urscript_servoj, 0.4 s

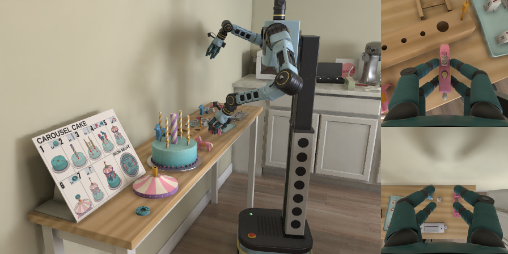R joints -21 71 37 123 -115 87 -57, 447 -453 1243, 48 -13 -87, -26 -97 0, 34, tips 19 -25 131, 19 25 131, -19 25 131, -19 -25 131. L joints -20 52 -28 116 -151 36 -85, 364 199 924, 46 -34 -82, -60 -80 0, 16, tips 19 16 131, 19 -16 131, -19 -10 131, -19 11 130. Torso joints 912. Base. Camera 235 1983 1483, 14 -95 -29, -99 -14 0
servoj([-0.3630, 1.2312, 0.6523, 2.1382, -2.0110, 1.5251, -0.9947]) # right
rq_move(177) # right
set_thumb([0.019, -0.025, 0.131]) # right
set_index([0.019, 0.025, 0.131]) # right
set_middle([-0.019, 0.025, 0.131]) # right
set_ring([-0.019, -0.025, 0.131]) # right
servoj([-0.3404, 0.8991, -0.4814, 2.0278, -2.6399, 0.6358, -1.4888]) # left
rq_move(218) # left
set_thumb([0.019, 0.016, 0.131]) # left
set_index([0.019, -0.016, 0.131]) # left
set_middle([-0.019, -0.010, 0.131]) # left
set_ring([-0.019, 0.011, 0.130]) # left
set_torso([0.912])
set_base([0.000, 0.000, 0.0000])

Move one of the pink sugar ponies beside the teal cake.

servoj([-0.3637, 1.2317, 0.6491, 2.1375, -2.0126, 1.5219, -0.9937]) # right
rq_move(176) # right
servoj([-0.3285, 0.8788, -0.3098, 2.1593, -2.6498, 0.8626, -1.3118]) # left
rq_move(252) # left
set_thumb([0.019, 0.015, 0.130]) # left
set_index([0.019, -0.014, 0.130]) # left
set_middle([-0.019, -0.010, 0.130]) # left
set_torso([0.913])
